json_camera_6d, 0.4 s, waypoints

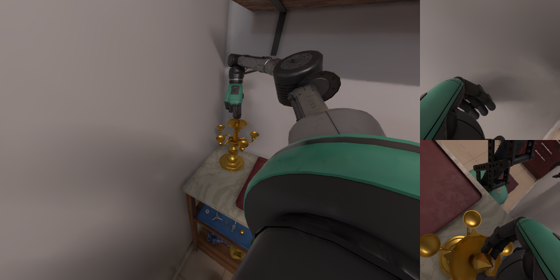R 135 -128 676, 17 59 79, -25 80 -55, 25, tips 15 24 124, 24 65 126, 7 64 125, -10 40 62, -21 39 56. L -355 543 291, -2 85 53, 68 40 -61, 39, tips 15 -20 124, 21 -74 125, 4 -74 126, -12 -75 122, -28 -76 109. Base. Head -46 34. Camera 604, 1 -82 -57
{"right": {"position": [0.135, -0.128, 0.676], "rotation": [0.955, 0.102, -0.279, -0.246, 0.798, -0.550], "gripper": 0.025, "thumb": [0.015, 0.024, 0.124], "index": [0.024, 0.065, 0.126], "middle": [0.007, 0.064, 0.125], "ring": [-0.010, 0.040, 0.062], "little": [-0.021, 0.039, 0.056]}, "left": {"position": [-0.355, 0.543, 0.291], "rotation": [0.729, -0.348, 0.589, 0.684, 0.397, -0.612], "gripper": 0.039, "thumb": [0.015, -0.020, 0.124], "index": [0.021, -0.074, 0.125], "middle": [0.004, -0.074, 0.126], "ring": [-0.012, -0.075, 0.122], "little": [-0.028, -0.076, 0.109]}, "base": [0.000, 0.000, 0.000], "head": [-0.799, 0.595]}

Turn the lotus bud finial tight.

{"right": {"position": [0.134, -0.130, 0.678], "rotation": [0.594, 0.396, -0.700, -0.739, 0.613, -0.280], "gripper": 0.010, "thumb": [0.017, 0.039, 0.121], "index": [0.022, 0.054, 0.123], "middle": [0.006, 0.055, 0.122], "ring": [-0.010, 0.041, 0.057], "little": [-0.021, 0.040, 0.053]}, "left": {"position": [-0.355, 0.543, 0.291], "rotation": [0.729, -0.348, 0.589, 0.684, 0.397, -0.612], "gripper": 0.039, "thumb": [0.015, -0.019, 0.124], "index": [0.021, -0.074, 0.125], "middle": [0.004, -0.074, 0.125], "ring": [-0.012, -0.075, 0.122], "little": [-0.027, -0.077, 0.109]}, "base": [0.000, 0.000, 0.000], "head": [-0.798, 0.595]}
